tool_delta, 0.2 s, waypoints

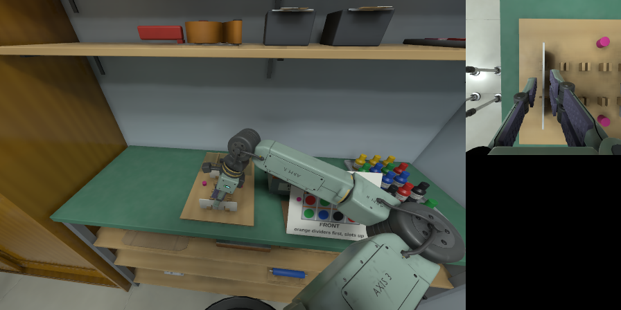R -53 458 361, -34 94 4, 11 0 99, 20. Base. Camera 526, 0 60 80, 100 0 0

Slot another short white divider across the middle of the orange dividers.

R500500500500500500480
